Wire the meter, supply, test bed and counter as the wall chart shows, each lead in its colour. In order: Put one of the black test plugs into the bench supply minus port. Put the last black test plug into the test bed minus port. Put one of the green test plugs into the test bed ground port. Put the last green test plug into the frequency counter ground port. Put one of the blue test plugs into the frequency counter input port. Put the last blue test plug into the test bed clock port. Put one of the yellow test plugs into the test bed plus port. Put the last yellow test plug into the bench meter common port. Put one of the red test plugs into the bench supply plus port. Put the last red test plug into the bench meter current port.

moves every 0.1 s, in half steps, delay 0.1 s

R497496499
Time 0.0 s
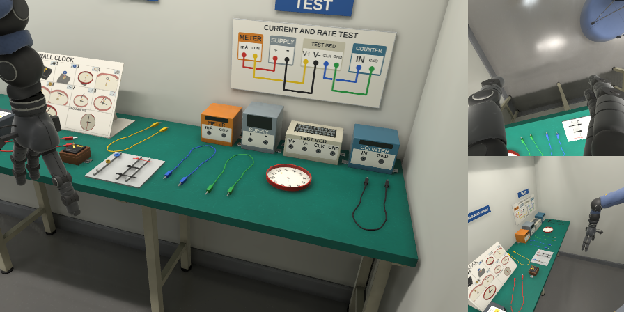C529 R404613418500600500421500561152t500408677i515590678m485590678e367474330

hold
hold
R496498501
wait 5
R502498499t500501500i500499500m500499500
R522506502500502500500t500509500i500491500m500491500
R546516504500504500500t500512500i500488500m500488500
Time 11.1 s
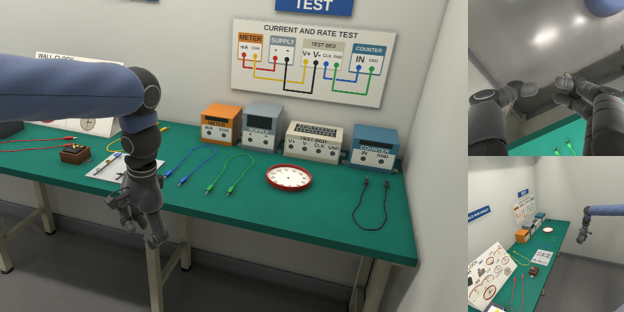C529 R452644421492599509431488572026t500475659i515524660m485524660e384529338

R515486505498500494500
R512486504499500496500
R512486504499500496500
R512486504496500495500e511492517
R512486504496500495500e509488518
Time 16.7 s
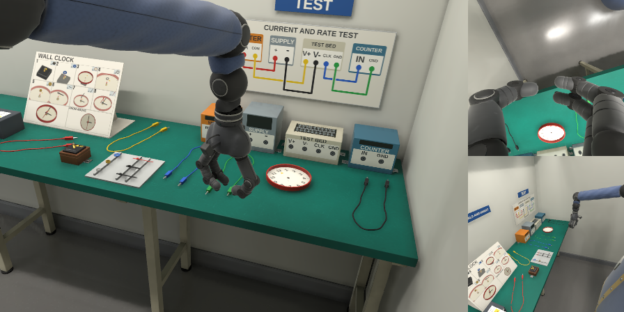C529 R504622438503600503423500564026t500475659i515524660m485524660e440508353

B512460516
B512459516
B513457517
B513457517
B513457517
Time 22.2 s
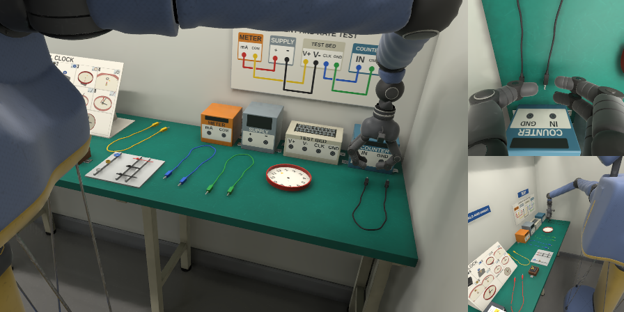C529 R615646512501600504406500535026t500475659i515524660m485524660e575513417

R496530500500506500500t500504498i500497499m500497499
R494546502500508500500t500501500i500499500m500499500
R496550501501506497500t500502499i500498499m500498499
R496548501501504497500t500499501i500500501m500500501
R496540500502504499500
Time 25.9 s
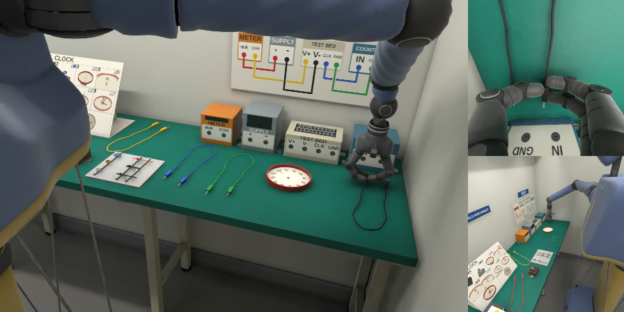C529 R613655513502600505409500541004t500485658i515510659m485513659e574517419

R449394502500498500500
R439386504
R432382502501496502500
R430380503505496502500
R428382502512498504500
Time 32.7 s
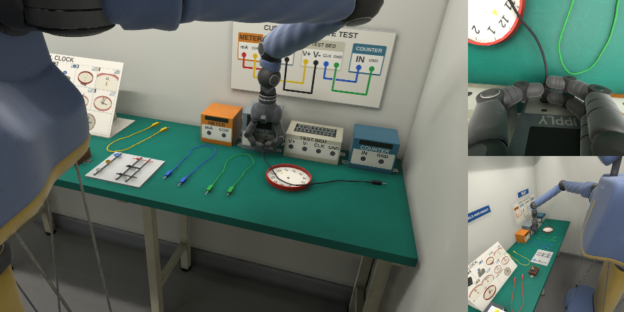C529 R533654558501600504404500528003t500485658i515509659m485513660e562516464

Rt500518488i500486492m500485491
Rt500509494i500496497m500493496
Rt500498499i500507500m500504499
Rt500494501i500511501m500507500
Rt500493501i500511502m500508500
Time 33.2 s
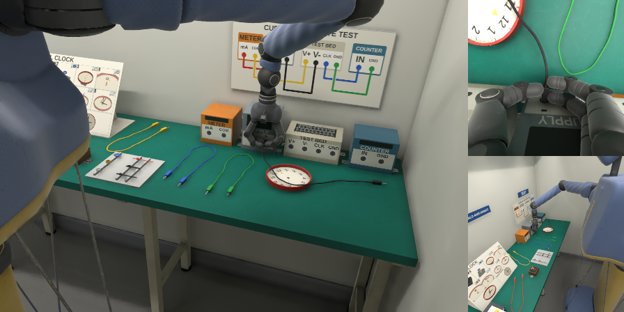C529 R533654558501600504404500528010t500483658i515514659m485516659e562516464

Rt500494501i500507502
Rt500498500i500502501m500502501
hold
Rt500501500m500499500
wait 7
R496484495t500497500i500503500m500503500e500492500
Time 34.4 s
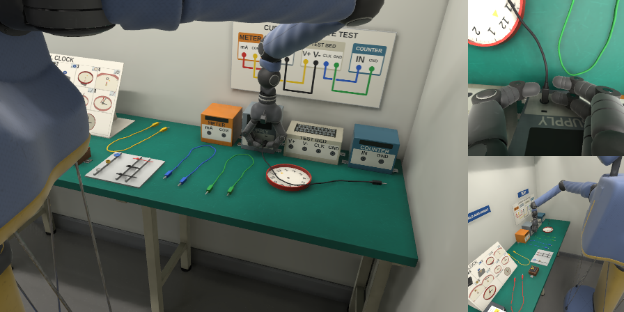C529 R533654558501600504404500528019t500478659i515520660m485520660e562516464

R494464485e506482489
R492444469500502500500t500497500
R491434443500504500500
R517434432500518500500
R562444433500536500500
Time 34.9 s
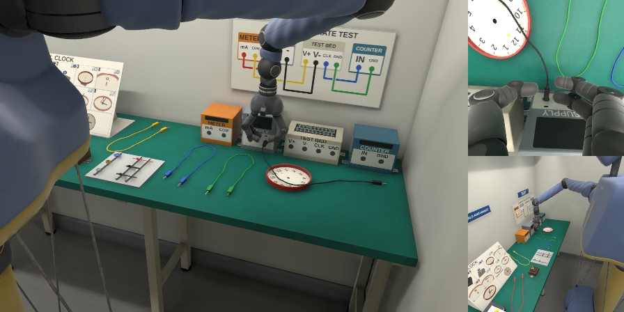C529 R533641548502600504406500533025t500475659i515523660m485523660e567510452

R601458440498550501500e527492415
R622470449498556501500e522496423
R625478456500556500500e514502437
R625486456499558498500e513506444
R624488455499558498500e510508449
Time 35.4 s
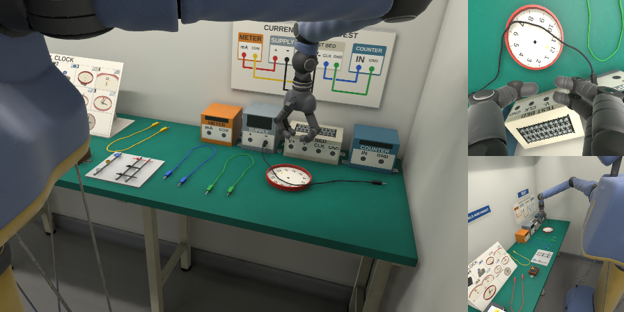C529 R564634534503600503433499574025t500475659i515523660m485523660e573510431

R626494454499558498500e508508459
R628502455499558498500e507510467
R627510456499558498500e504510481
R623520457499556498500
R612528461501552497500
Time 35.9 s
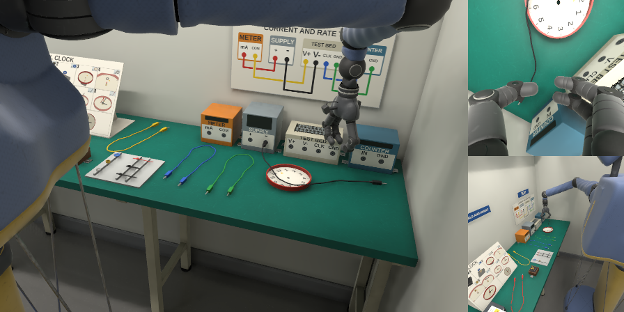C529 R597636523503600501479500598025t500475659i515523660m485523660e574512422

R602532463500548496500
R584530468500542496500
R567528474499534498500
R552524480499526498500
R534514487501518497500e497506520
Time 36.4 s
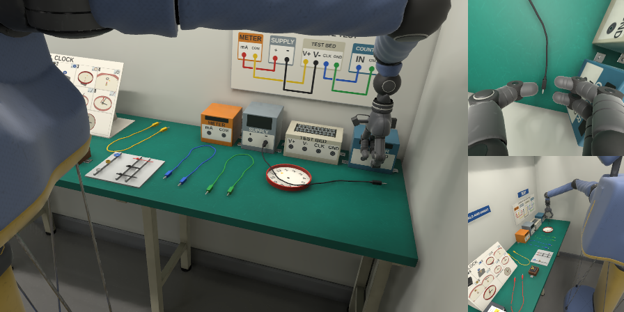C529 R619645515503600499515500599025t500475659i515523660m485523660e574516424

hold
hold
R497496497
hold
hold
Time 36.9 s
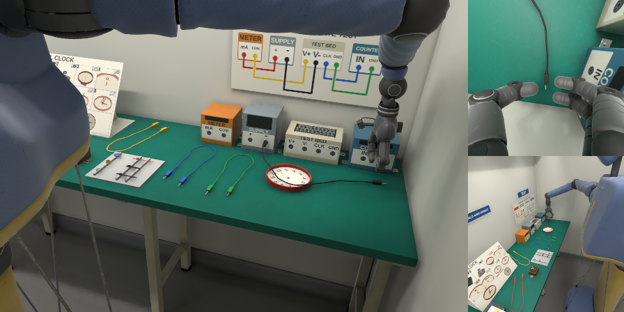C529 R621646514504600500518500598025t500475659i515523660m485523660e574516424

hold
hold
R497512499502500499500t500502500i500499500
R497528499504500499500t500504499i500498499m500498499
R499544498508500499500t500502500i500498500m500498500
R500548500510500498500t500502499i500498499m500498499
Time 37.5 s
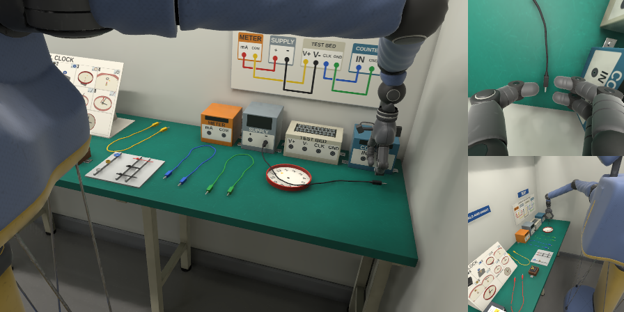C529 R621652515505600502518497598022t500478658i515522660m485522660e574518424

R499548498t500504499i500497499m500497499
R498540501504500499500t500499500i500499500m500499500
R498532501504500499500t500499501m500500501
R497522499i500501501
R497508497
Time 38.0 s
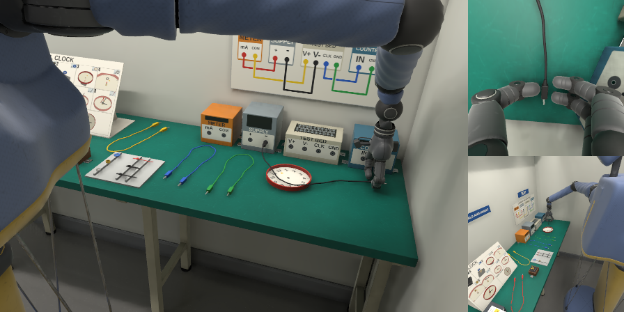C529 R622663515506600505518494598020t500478659i515520660m485521660e573522425

hold
hold
Rt500504500i500496500m500496500
Rt500505500i500495500m500495500
Ri500495500m500495500
Rt500503501i500495500m500495500
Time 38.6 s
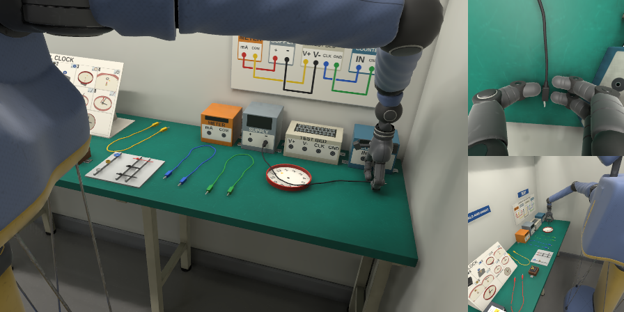C529 R622663515506600506518493598013t500482658i515517660m485518660e573522424

Rt500503501i500495500m500495500
Ri500495500m500495500
R497498499t500498500i500495500m500500499
Rt500503498i500497498m500496498
Rt500511493i500491494m500490494
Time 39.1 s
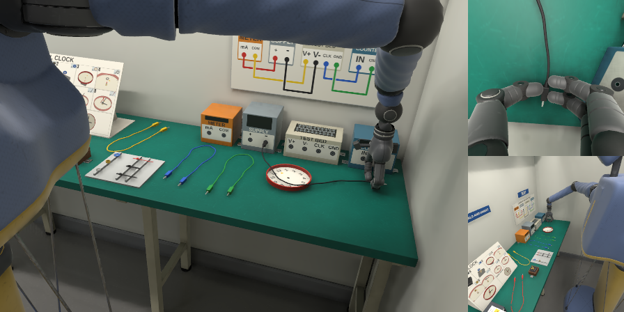C529 R622663515506600506518493598007t500483659i515512661m485514661e573522425

Rt500519489i500486491m500484491
Rt500520487i500484490m500482490
hold
Rt500520487
hold
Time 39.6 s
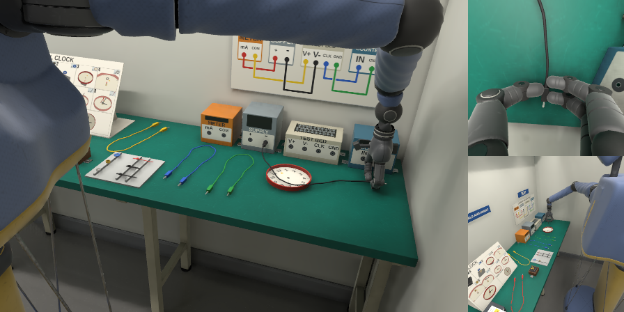C529 R622663515506600506518493598004t500485658i515510659m485513660e573522424

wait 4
R495474498500498500500
R490450497500494500500
R479426491498482501500e503472480
R465414486497466499500
R450406483497452499500
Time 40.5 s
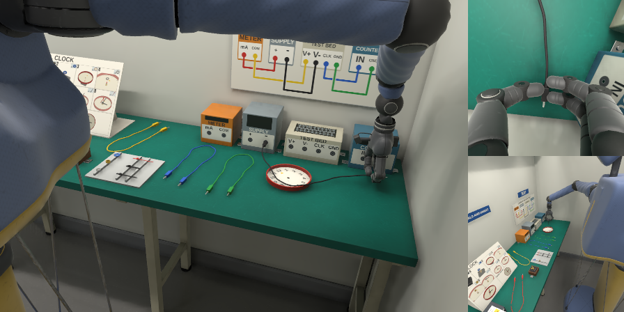C529 R619653514505600506509494599003t500485658i515510659m485513660e575516417

R439406481496442501500
R428410485496436501500
R417422495496436500500
R407440508496436500500
R398460520496436500500
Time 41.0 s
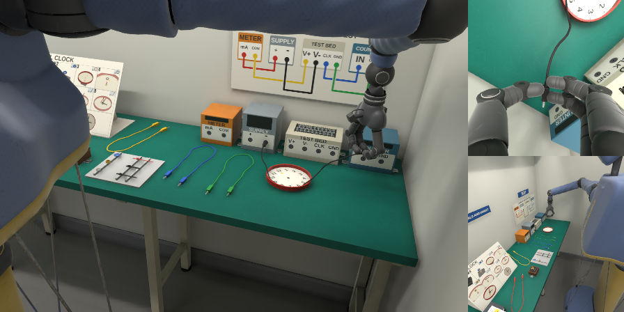C529 R601631511504600506457496590003t500485658i515510659m485513660e575512404

R391486529496436500500
R394508536496438500500
R402532535496436500500
R413552536498438501500
R430570531500448500500
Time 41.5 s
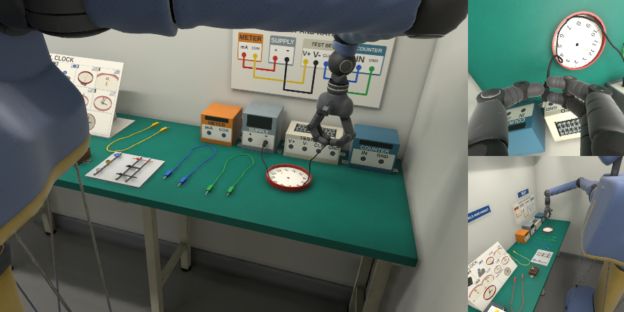C529 R578631519503600505417500556003t500485658i515510659m485513660e575512412

R444576528500458500500
R453570529500472500500e493500567
R463556531502486499500e491494566
R475540529502494499500e491504549
R486530520e493516533
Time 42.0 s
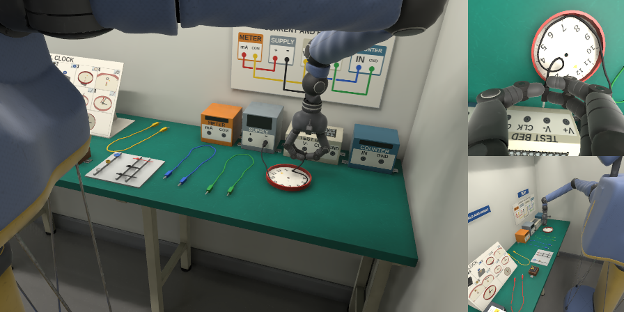C529 R563651529502600504403501526003t500485658i515510659m485513660e573514430

R495516510e496512517
Re498502511
hold
hold
hold
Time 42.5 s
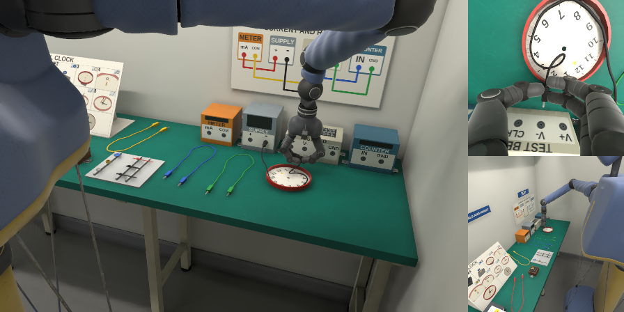C529 R562654531502600505403500526003t500485658i515510659m485513660e572515432

hold
hold
R505494519
R511492539498498501500
R512492547
R509496541
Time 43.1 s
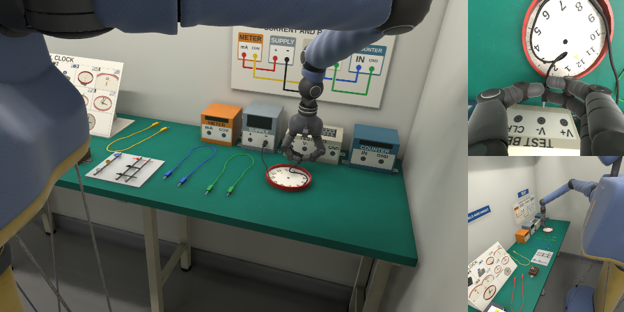C529 R564654535501600504403500525003t500485658i515510659m485513660e571515437

R508496531
R507496523
R506496521
R505498518
R502498512
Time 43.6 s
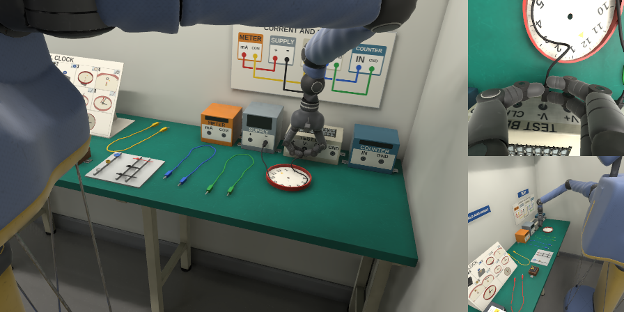C529 R567654544501600504403500525003t500485658i515510659m485513660e569515445

hold
hold
hold
R500496506
R502496516
R504496522
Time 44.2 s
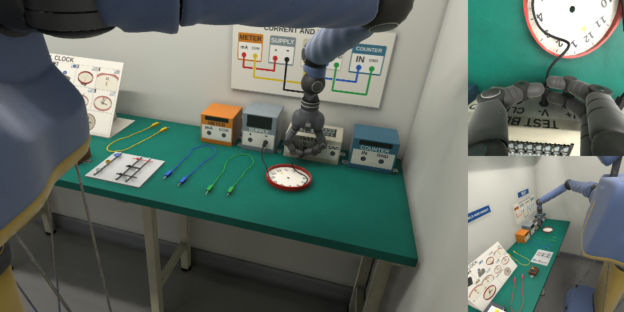C529 R567654546501600504403500525003t500485658i515510659m485513660e569516447

R506496526
R505496524
R506496528
R506496528
R507496525
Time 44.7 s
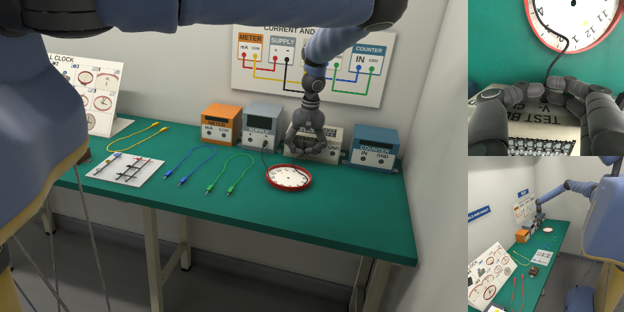C529 R568654547501600503403500525003t500485658i515510659m485513660e568516449

R503496514e498498511
R499496503e501494504
R498496501e500498500
hold
hold
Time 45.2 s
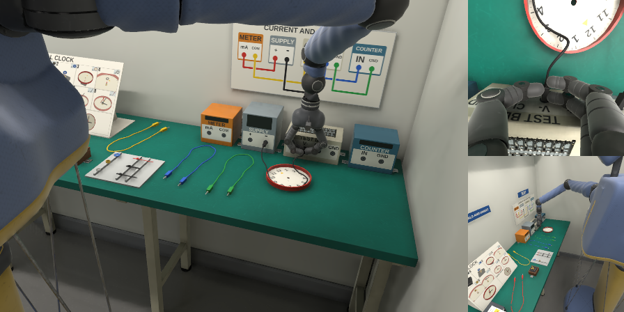C529 R568654547501600504403500525003t500485658i515510658m485513660e568515448

hold
R496496501
R495496498
hold
hold
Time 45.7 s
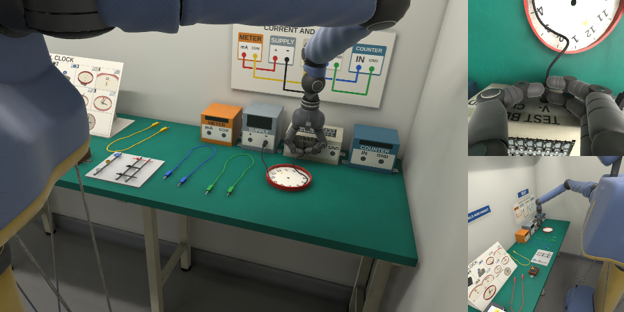C529 R568654547501600504403500525003t500485658i515510659m485513660e568515448

Rt500518488i500486493m500484491
Rt500509494i500496497m500493496
Rt500497499i500506500m500503499
R497496497t500493501i500510502m500507500
Rt500492501i500511502m500508500
Ri500507502
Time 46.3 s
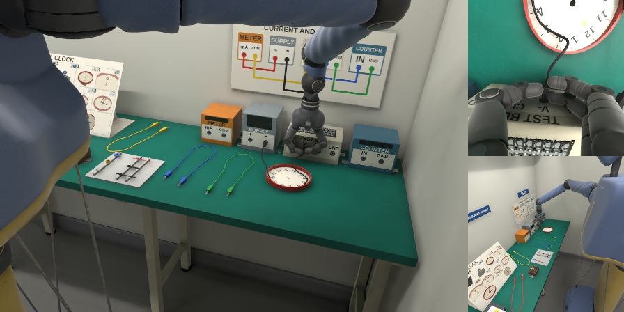C529 R567653547501600504403500525009t500483658i515514658m485515660e568515448

Rt500498500m500502500
Ri500500499
Rt500501500i500499500
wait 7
R495486493t500497500i500504500m500503500
R495468487
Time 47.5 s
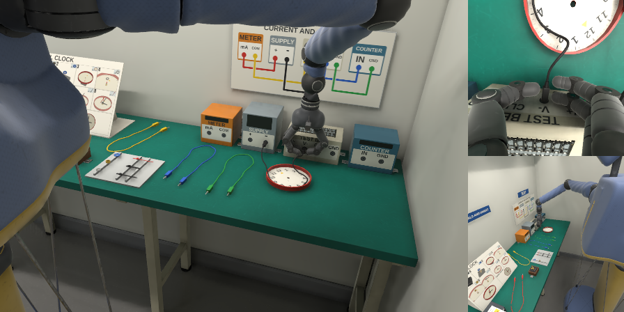C529 R568653547501600504403500525019t500478659i515520660m485520660e568515447

R489448470502498499500
R478436448502496499500
R469446435500482500500
R456464440498460501500
R450484455498442501500e504494473
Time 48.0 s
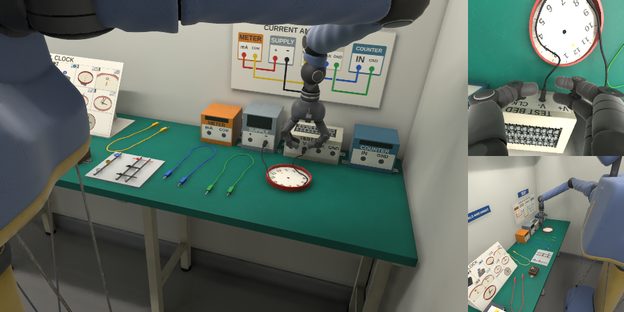C529 R564642537501600505402500519025t500475659i515523660m485523660e572511434

R451496467498436501500e504492483
R452502471498436501500e504496488
R451502474500436500500e501502491
R451502472500436500500e503500490
R452500471498438501500e500502496
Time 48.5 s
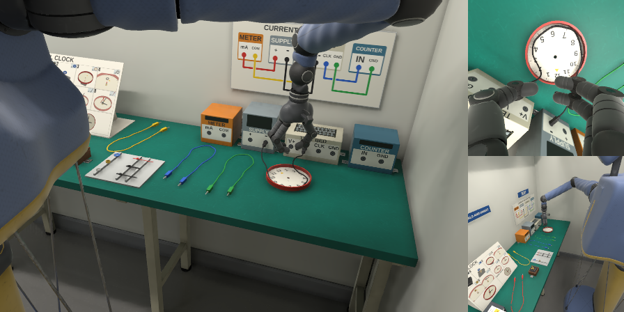C529 R550641528499600505409501459026t500475659i515524660m485523660e573510427

R453500473499436503500e502498495
R453502473501436502500e499502496
R453500473500436500500e502506495
R454504470500436500500e500520494
R455500472498438501500e501514497
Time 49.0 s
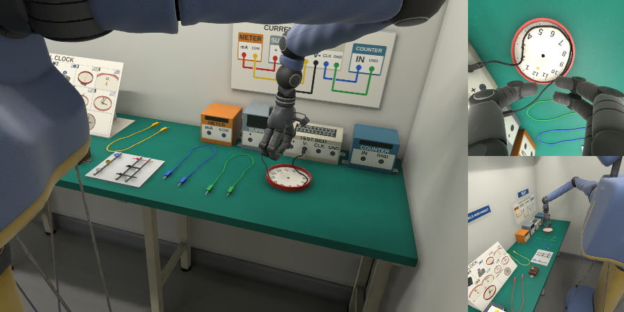C529 R539643521497600503442501418026t500475659i515524660m485523660e573510426

R453504473500436500500e500508500
R454500475500438500500
R453500473500438500500
R451502472498436501500
R452502471499436503500
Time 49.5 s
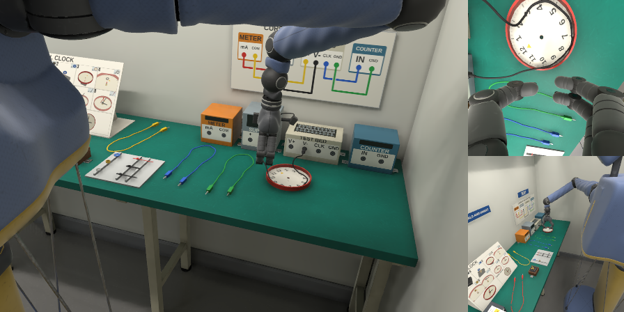C529 R528644514497600501496501400026t500475659i515524660m485523660e574512426

R453502473501436502500e498498507
R453502473500436500500e498498511
R451500474500436500500e498498516
R452502471498436501500e498502516
R454500475500438500500e496498519
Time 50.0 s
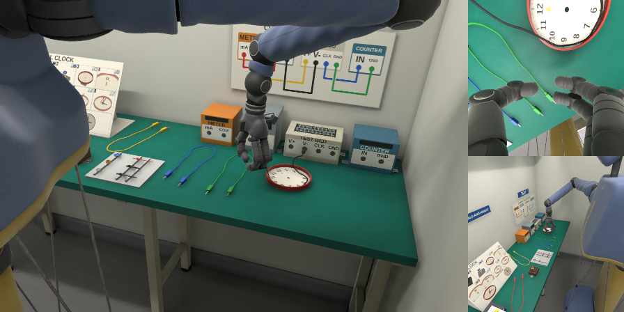C529 R515645507497600498557500418026t500475659i515524660m485523660e573511430

R456504474500442500500e496502519
R461500476500446500500e497502514
R466500479500454500500e498506511
R469500482498462501500e501518502
R476498488499472503500e502520495
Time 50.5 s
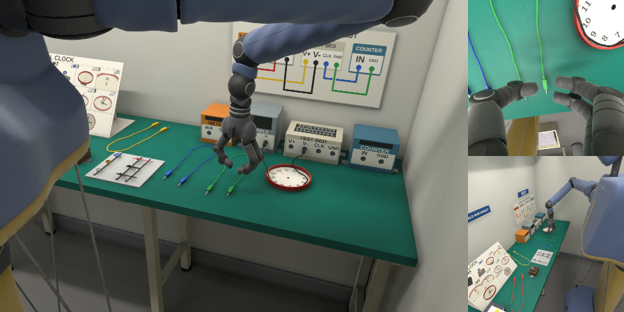C529 R505646501499600497589500454026t500475659i515524660m485523660e572512435

R484498491501482502500
hold
R495496498500498500500
R497498499
hold
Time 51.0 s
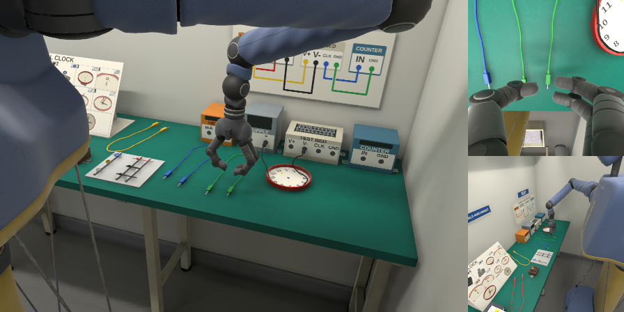C529 R502646500498600496594500465026t500475659i515524660m485523660e572514435

hold
hold
R499512498499498498500t500501500i500498500m500499500
R503530497
R505544496500496500500i500499500
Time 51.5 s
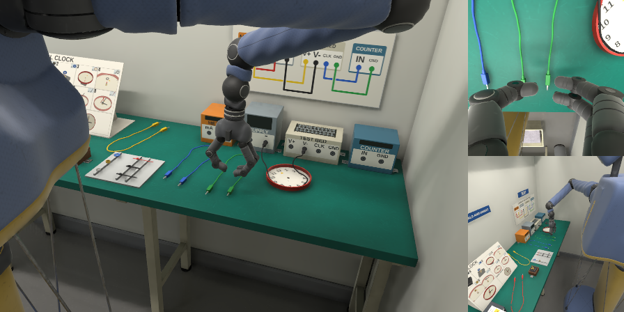C529 R503649500499600496594499466024t500476659i515522660m485523660e572515436

R505550496
R505548496502498499500
R501544497502498499500
R499532496
R497522497
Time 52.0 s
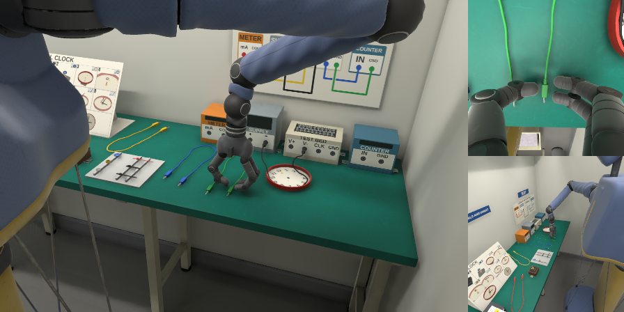C529 R504662499499600496595500468024t500476659i515522660m485522660e571520438

R499510498
R499502498
hold
Rt500504499i500496500m500496500
Rm500495500
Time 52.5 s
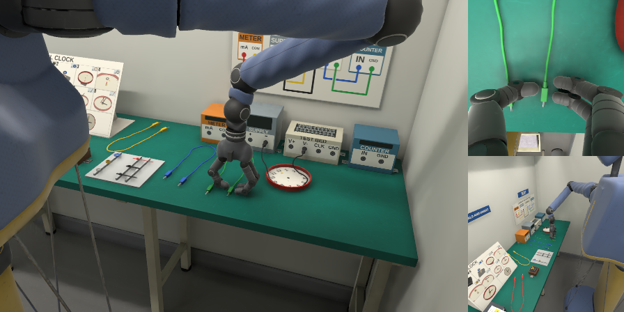C529 R504663499499600496595500468022t500477659i515521660m485522660e571521438

Rt500504500i500495500m500495500
Rt500503500i500496500m500495500
Rt500503500i500496500m500495500
Rt500503500i500496500m500495500
Rt500504500i500496500m500495500
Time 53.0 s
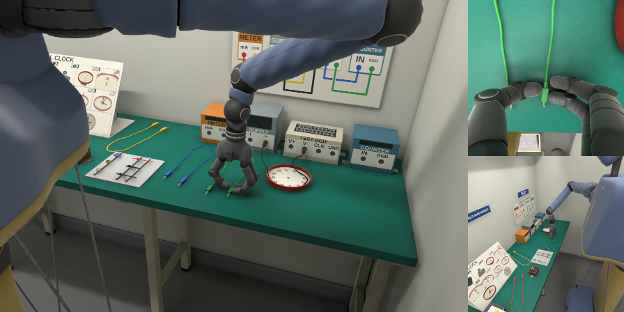C529 R504664499499600496595500468011t500482658i515516660m485515660e571521438

Rt500504500i500496501m500495500
Rt500499500i500496501m500501500
Ri500499500m500501499
Rt500508495i500494497m500493496
Rt500516490i500489493m500486492
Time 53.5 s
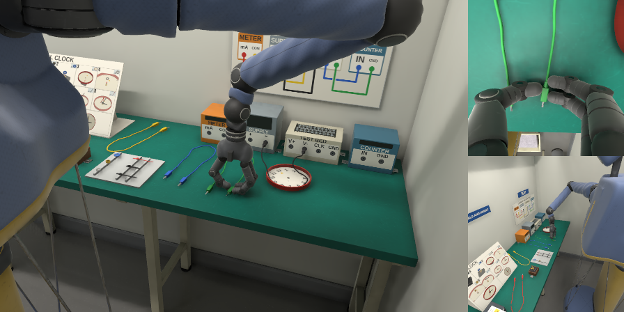C529 R504663499499600496595500468007t500483658i515512660m485513660e571521438

Rt500521487i500484491m500481490
Ri500485491
Rt500520487
hold
Ri500485492
Rm500481490
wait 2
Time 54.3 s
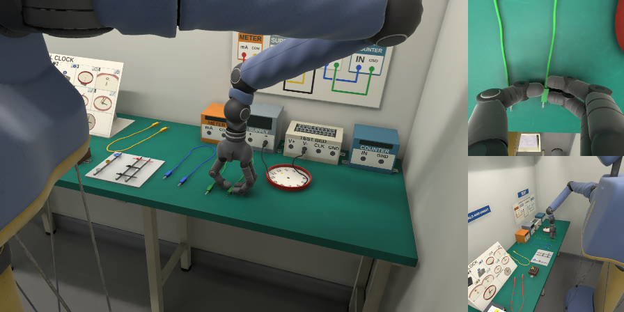C529 R504664499499600496595500468003t500485658i515510659m485512660e571521438

R500474500500502500500e502486493
R503450501500508500500
R510432509499524498500
R519426516499540498500t500521486i500485491m500481489
R528424523500554500500
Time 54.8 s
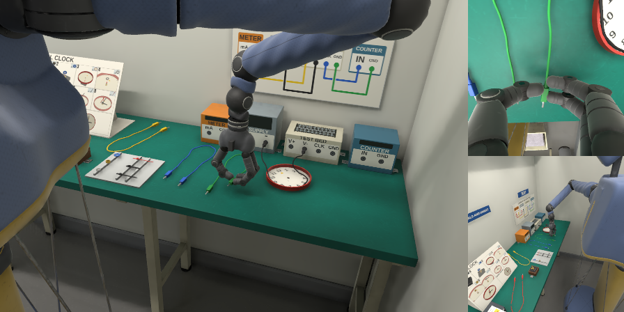C529 R507651501499600497588500453003t500485658i515510659m485512660e572516433

R533426526500562500500
R536428527497564499500e506478470
R535428529497564499500
R537430529500564500500
R539432528500566500500
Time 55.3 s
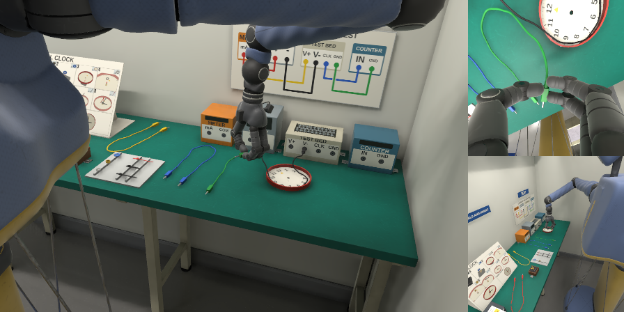C529 R517633508496600498548500412003t500485659i515510659m485512660e574511424

R542432527503566501500e503486464
R547436527506564504500e505486453
R553442527508564505500
R559452525508564505500
R565464524507564506500
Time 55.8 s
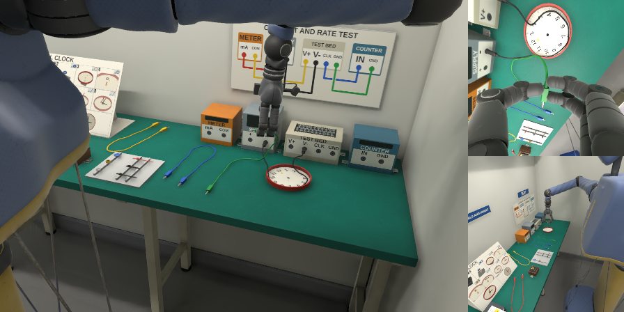C529 R530618516493600507490506401003t500485659i515510659m485512660e575509413

R571474524505564507500
R575486523502564506500
R578498519499566503500
R577510517496566501500
R575518516494564500500
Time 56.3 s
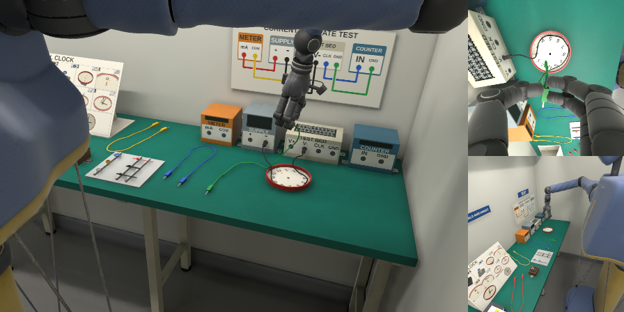C529 R549615521493599511440505420003t500485659i515510659m485512660e575510407

R574526514491564499500e499498526
R568534510490564497500e500498532
R560544507492564497500e499502530
R551554500492564497500
R545562494495564498500
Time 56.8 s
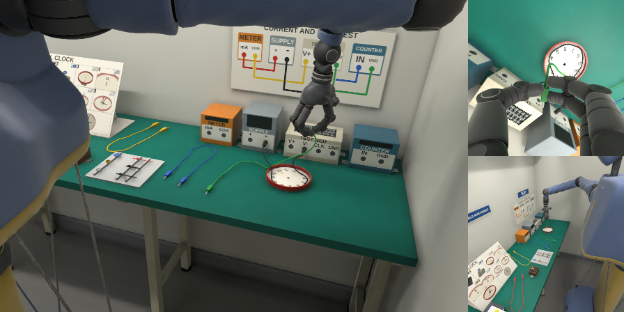C529 R567625524497600507406500467003t500485659i515510659m485512660e575510414

R538568492499564496500
R537572490501560497500
R537570490501550497500
R544564492501536497500
R545554495502518499500e498514518
